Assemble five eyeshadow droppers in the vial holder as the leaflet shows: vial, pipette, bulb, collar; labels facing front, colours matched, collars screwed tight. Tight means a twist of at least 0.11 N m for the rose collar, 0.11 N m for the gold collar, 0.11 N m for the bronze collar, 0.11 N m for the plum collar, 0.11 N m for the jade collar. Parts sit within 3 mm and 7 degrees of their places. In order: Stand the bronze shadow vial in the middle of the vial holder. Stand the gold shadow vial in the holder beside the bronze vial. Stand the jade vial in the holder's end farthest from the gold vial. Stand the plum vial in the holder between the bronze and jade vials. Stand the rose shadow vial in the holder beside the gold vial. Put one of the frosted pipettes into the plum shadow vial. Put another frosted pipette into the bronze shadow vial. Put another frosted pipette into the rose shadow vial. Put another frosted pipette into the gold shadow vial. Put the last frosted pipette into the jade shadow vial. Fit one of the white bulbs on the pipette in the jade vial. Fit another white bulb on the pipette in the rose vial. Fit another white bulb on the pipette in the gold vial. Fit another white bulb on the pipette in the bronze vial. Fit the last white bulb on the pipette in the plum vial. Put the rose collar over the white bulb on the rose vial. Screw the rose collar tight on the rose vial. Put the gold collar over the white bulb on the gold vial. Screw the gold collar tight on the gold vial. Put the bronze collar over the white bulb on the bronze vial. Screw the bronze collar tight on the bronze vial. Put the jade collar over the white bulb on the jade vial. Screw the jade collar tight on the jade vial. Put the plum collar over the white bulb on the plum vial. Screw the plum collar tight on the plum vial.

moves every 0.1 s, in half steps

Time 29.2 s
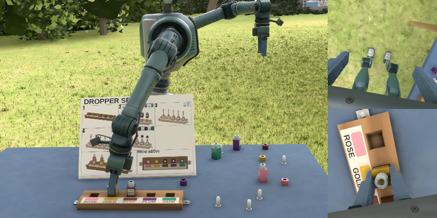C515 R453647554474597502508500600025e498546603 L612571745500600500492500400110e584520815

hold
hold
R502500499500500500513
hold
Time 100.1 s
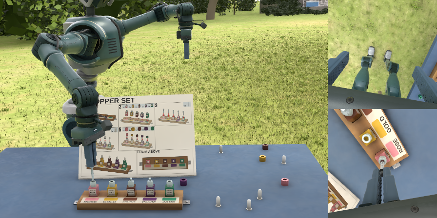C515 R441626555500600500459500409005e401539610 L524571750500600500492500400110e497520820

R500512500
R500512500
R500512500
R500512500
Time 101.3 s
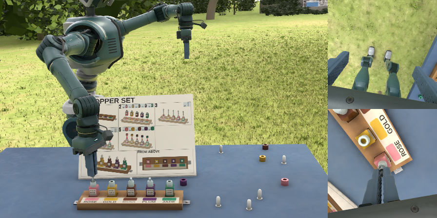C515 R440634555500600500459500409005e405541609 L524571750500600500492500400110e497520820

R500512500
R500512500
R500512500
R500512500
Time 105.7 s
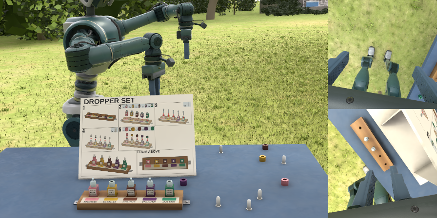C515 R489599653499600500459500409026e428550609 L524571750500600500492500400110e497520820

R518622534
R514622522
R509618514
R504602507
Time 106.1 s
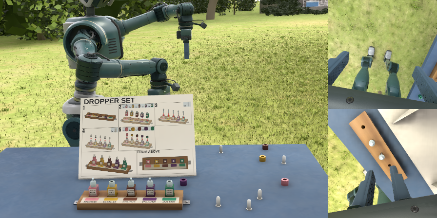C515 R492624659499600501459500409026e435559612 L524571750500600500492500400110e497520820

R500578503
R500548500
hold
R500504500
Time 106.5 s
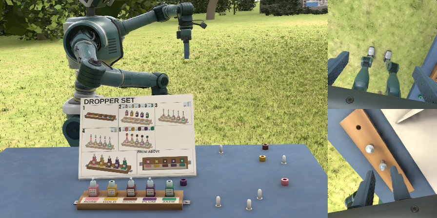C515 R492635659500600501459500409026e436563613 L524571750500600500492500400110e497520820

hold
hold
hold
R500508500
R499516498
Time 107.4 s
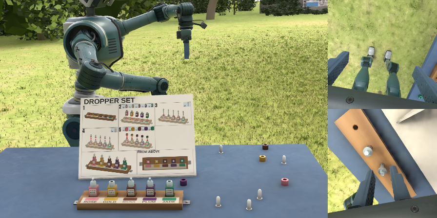C515 R492640659500600501459501409026e436564613 L524571750500600500492500400110e497520820

hold
R500502500
hold
R500500500500500500474
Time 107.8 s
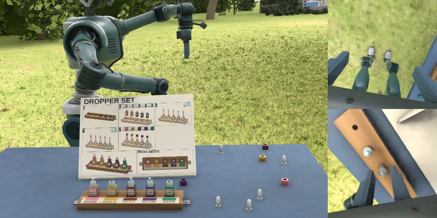C515 R492641659500600501459501409026e436565613 L524571750500600500492500400110e497520820

hold
hold
hold
hold
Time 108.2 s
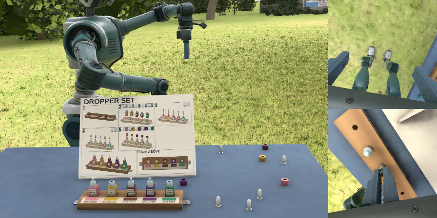C515 R492641659500600501459501409005e436565613 L524571750500600500492500400110e497520820

hold
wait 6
R498478501
R498450501
R500416500499494498500
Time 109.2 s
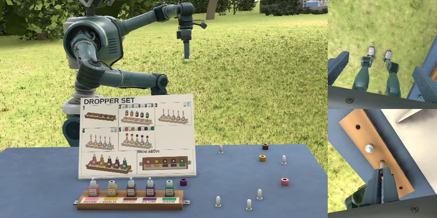C515 R492634659500600501459501409005e435563613 L524571750500600500492500400110e497520820

R499394498500490500500
R498378494500484500500
R494374492499478498500
R493372488497472497500
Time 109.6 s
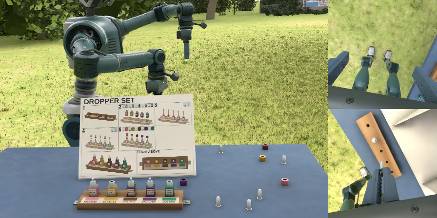C515 R491609658502600500472500404005e432555610 L524571750500600500492500400110e497520820

R490374482499468498500
R484378472500464497500
R479386463500462497500
R473398449499462496500
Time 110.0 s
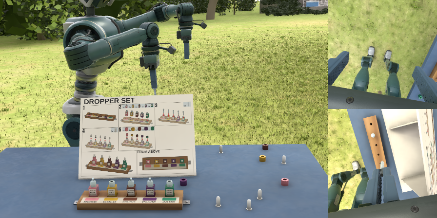C515 R488584652505600500497500400005e427547609 L524571750500600500492500400110e497520820

R469414438500462497500
R461436423500462497500
R457454411500460497500
R453474401500458497500e402464511
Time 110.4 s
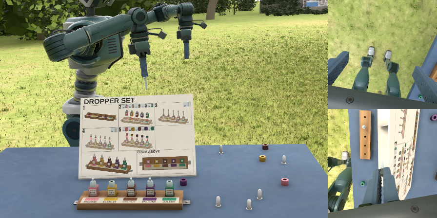C515 R480572637507600502521500402005e410538608 L524571750500600500492500400110e497520820

R455490394500456497500e412474516
R460510390500454500500
R464526389498454501500
R470542389498454501500
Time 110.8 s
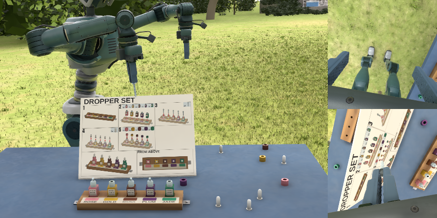C515 R472573615506600505551501414005e395534612 L524571750500600500492500400110e497520820

R471552391497454500500
R472562393496454501500
R474568394494454502500
R475572398493456504500
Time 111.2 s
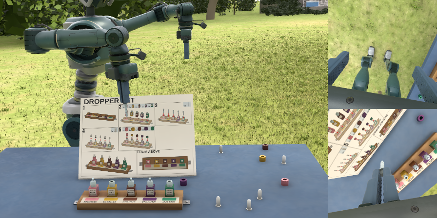C515 R465587590503600505578500438005e392532613 L524571750500600500492500400110e497520820

R476574400494460502500
R475578401494462502500
R475582401494464502500
R476586406494468502500
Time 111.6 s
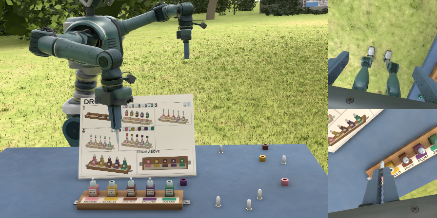C515 R460601572501600503591500458005e397534611 L524571750500600500492500400110e497520820

R478588411496472501500
R481586427496478501500
R486578443496484501500
R494556468497490500500
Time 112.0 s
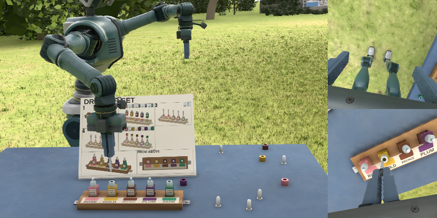C515 R455620555500600500597500474005e407540609 L524571750500600500492500400110e497520820

R500534487
R502516499
hold
R501500502
hold
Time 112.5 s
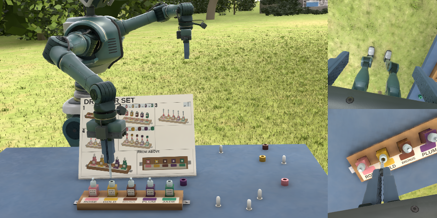C515 R455623554500600500597500475005e410541608 L524571750500600500492500400110e497520820

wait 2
R500502500
R502502499
R502506499
R502508499
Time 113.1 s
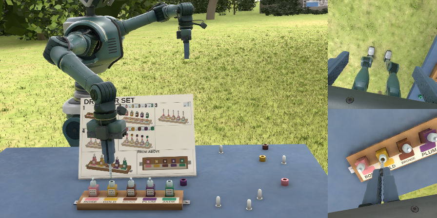C515 R455623554500600500597500475005e410542608 L524571750500600500492500400110e497520820

R502512499
R502512499
R500512500
R500510500
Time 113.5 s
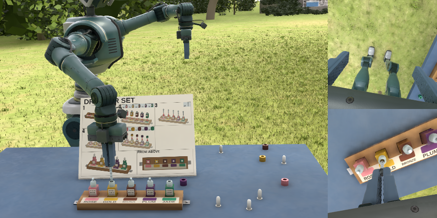C515 R455626554500600500597500475005e412542608 L524571750500600500492500400110e497520820

R500512500
R500512500
R500512500
R500512500
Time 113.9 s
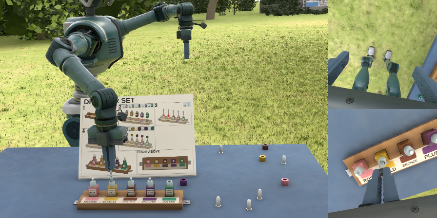C515 R455628554500600500597500475005e413543608 L524571750500600500492500400110e497520820

R500512500
R500512500
R500512500
R500512500
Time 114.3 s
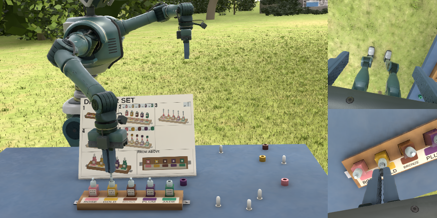C515 R455631554500600500597500475005e414544608 L524571750500600500492500400110e497520820

R500512500
R500512500
R500512500
R500512500
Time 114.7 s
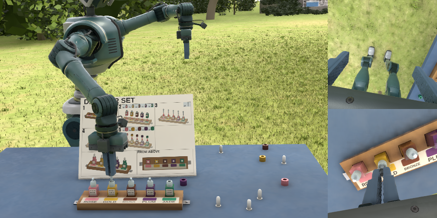C515 R455633554500600500597500475005e415545608 L524571750500600500492500400110e497520820

R500510500
R500510500
R500512500
R500512500
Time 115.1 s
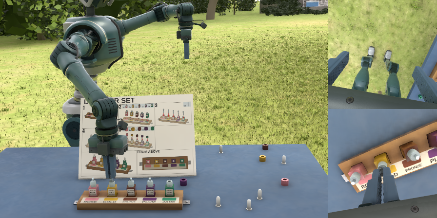C515 R455636554500600500597500475005e416546608 L524571750500600500492500400110e497520820

R500512500
R500512500
R500508500
hold
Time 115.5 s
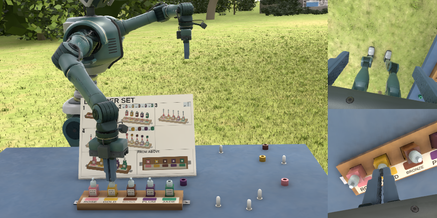C515 R455638554500600500597500475005e417547608 L524571750500600500492500400110e497520820

hold
R500502500501500502514
hold
hold
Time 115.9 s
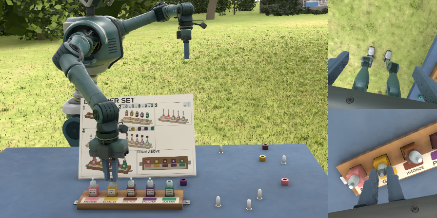C515 R455638554500600501597501475019e418548608 L524571750500600500492500400110e497520820

hold
R500492500500500500506
R500472500
R502450506
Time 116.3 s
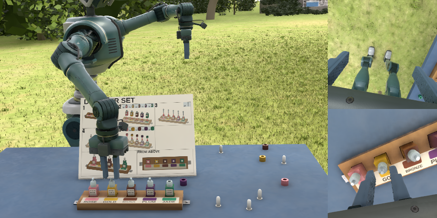C515 R455635554499600501597501475025e417547608 L524571750500600500492500400110e497520820

R508432519
R518424540500502500500
R529422562500506500500e444472505
R538424583500510500500
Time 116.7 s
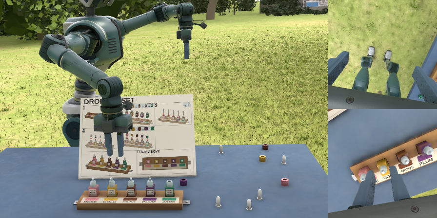C515 R460619564500600500596500472025e407540609 L524571750500600500492500400110e497520820

R543430595503512500500
R546434602503512500500
R550436607503514500500
R552438605503516500500
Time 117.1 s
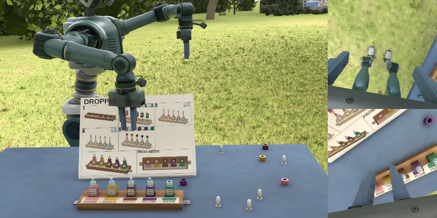C515 R470605585500600500593500463025e400536610 L524571750500600500492500400110e497520820

R555436606503518500500
R555438606503520500500
R555438606503520500500
R556440604503520500500
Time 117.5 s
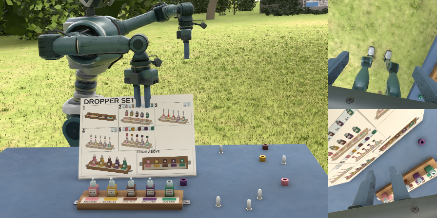C515 R481591606500600501587500451025e404538609 L524571750500600500492500400110e497520820

R556446607502520499500
R554456608502520499500
R553470612503520500500
R550488612501520502500e588522502
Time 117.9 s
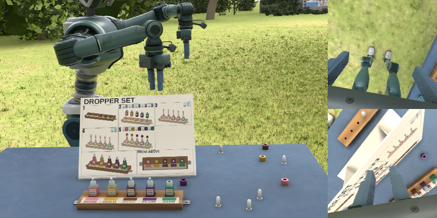C515 R492583629501600501579500439025e419543608 L524571750500600500492500400110e497520820

R543508610500520500500e585518507
R537526603500518500500e571520510
R528550586500516500500e560522512
R521572569500516500500
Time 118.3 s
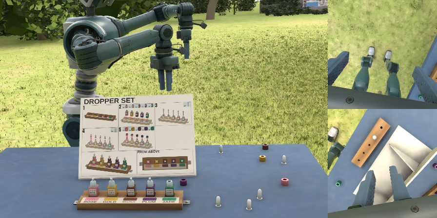C515 R500590649501600500570500429025e435547610 L524571750500600500492500400110e497520820

R515596552500516500500
R513612541500514500500
R509622529500512500500
R505626519500512500500
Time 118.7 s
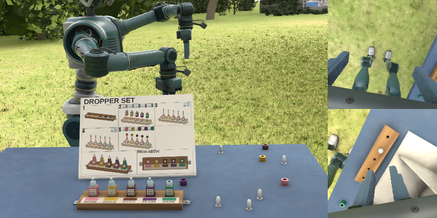C515 R502614657500600500563500422025e441554612 L524571750500600500492500400110e497520820

R503620510500510500500
R502606506500508500500
R501580502500506500500
R500552500
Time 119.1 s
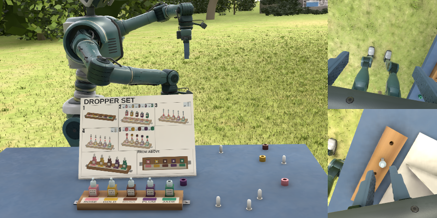C515 R502634658499600500559500419025e443562615 L524571750500600500492500400110e497520820

R500524500
hold
hold
R500508500
R500516500
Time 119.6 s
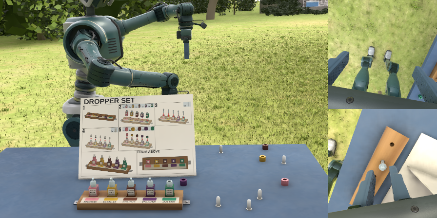C515 R502636658500600500559500419025e443563615 L524571750500600500492500400110e497520820

R499520498
R499520498
R500516500
R501512502
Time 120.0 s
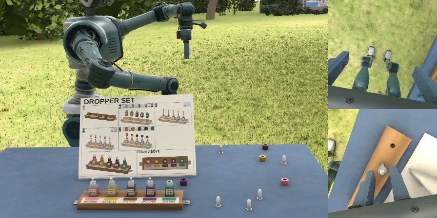C515 R502640658500600500559500419025e444565616 L524571750500600500492500400110e497520820

hold
hold
R499500498500500500474
hold
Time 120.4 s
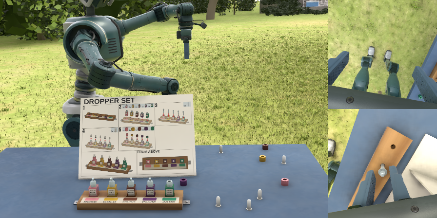C515 R502641658500600500559500419025e444565616 L524571750500600500492500400110e497520820

R500500500
hold
hold
hold
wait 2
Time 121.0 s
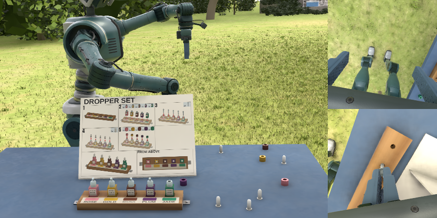C515 R502641658500600500559500419005e444565616 L524571750500600500492500400110e497520820

R500478500
R500454500
R499426498500502500500e491466486
R495410497500504500500
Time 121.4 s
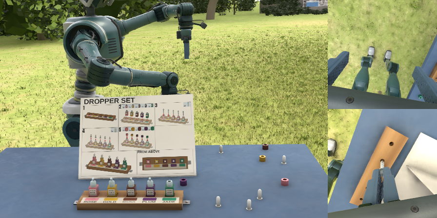C515 R502632658500600500558500419005e443561615 L524571750500600500492500400110e497520820

R490408488500504500500
R480414480500506500500
R469414476500508500500
R463408474501508502500
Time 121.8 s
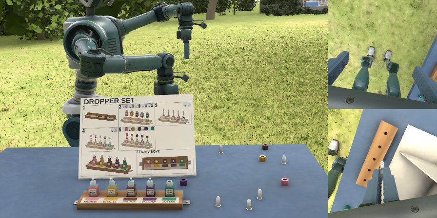C515 R498613655501600500555499416005e437553611 L524571750500600500492500400110e497520820

R466410479500506503500
R474418485500506503500
R486438493
R493460498
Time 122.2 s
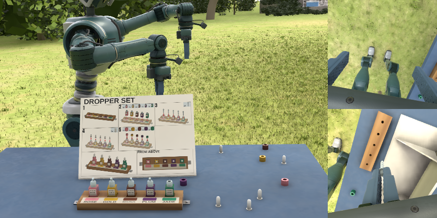C515 R493598651500600500551500414005e431548609 L524571750500600500492500400110e497520820

R497480500
hold
hold
hold
B502500500
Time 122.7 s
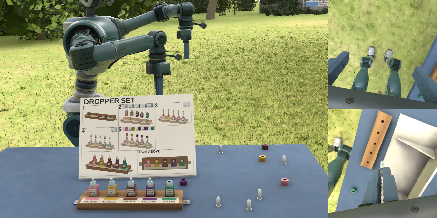C515 R492594651499600500551500414005e431547609 L524571750500600500492500400110e497520820

B510500500
B521500500
B533500500
B543500499
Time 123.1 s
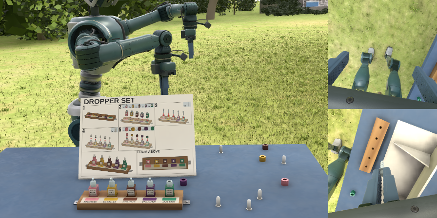C515 R498594651500600500551500414005e438547609 L529570750500600500492500400110e504520820

B551500499
B558500499
B564500500
B567499500
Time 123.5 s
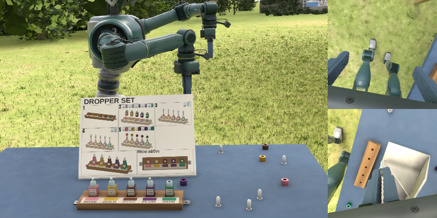C515 R523594649500600500551500414005e462547607 L555571748500600500492500400110e528520818

B569499500
B569500499
B567500499
B562500499
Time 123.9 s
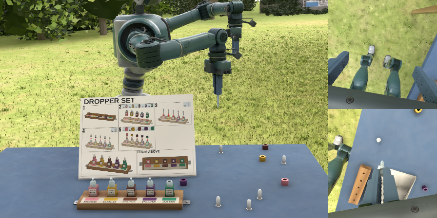C515 R552594646499600500551500414005e490548605 L585571745500600500492500400110e557520816

B556500500
B549500500
B540500500
B530500499
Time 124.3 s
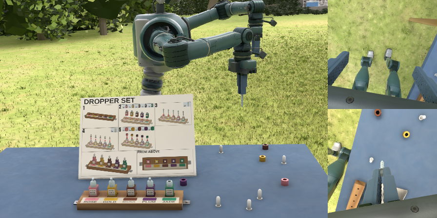C515 R574594645499600500551500414005e512548603 L606571744500600500492500400110e578520814

B519500499
hold
hold
hold
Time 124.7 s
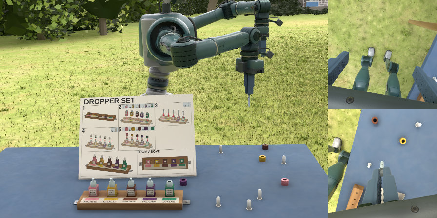C515 R578594644499600500551500414005e516548603 L611571743500600500492500400110e583520813

B501500500
R500502497
R494502490
R482504476500504500500
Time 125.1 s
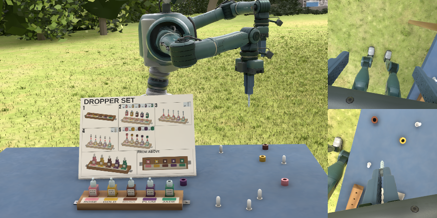C515 R578594643499600500551500414005e515547602 L611571743500600500492500400110e584520813

R457510445500510500500
R436518415500514500500
R425520401502520499500
R424520400500526500500
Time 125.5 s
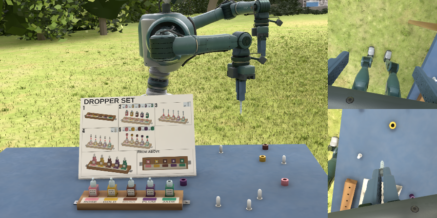C515 R568597631499600500544500410005e496540602 L611571743500600500492500400110e584520813

R422520401500530500500
R423520402499530498500e408462528
R420520402499534498500
R420520405499536498500
